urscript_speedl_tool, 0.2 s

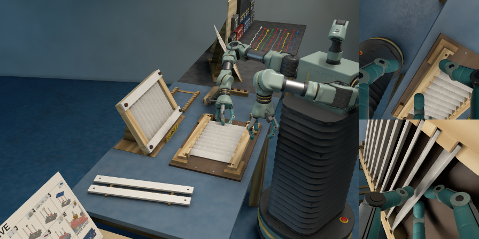R 225 1031 1756, -6 68 -73, 27 72 64, 18, tips 0 -17 146, 15 8 146, -15 8 147. L 325 855 1377, 0 100 0, -79 0 -61, 68, tips 0 42 147, 37 -21 146, -36 -21 146. Base. Camera 1886, 0 50 87, 100 0 0

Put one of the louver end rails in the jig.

speedl(in_tool([0.004, -0.001, -0.033, 0.00, 0.00, 0.00]), a=5) # right
rq_move(223) # right
set_thumb([0.000, 0.000, 0.000]) # right
set_index([0.000, 0.000, 0.000]) # right
set_middle([0.000, 0.000, 0.000]) # right
speedl(in_tool([0.000, 0.000, 0.000, 0.00, 0.00, 0.00]), a=5) # left
rq_move(132) # left
set_thumb([0.000, 0.000, 0.000]) # left
set_index([0.000, 0.000, 0.000]) # left
set_middle([0.000, 0.000, 0.000]) # left
set_base([0.000, 0.000, 0.00])
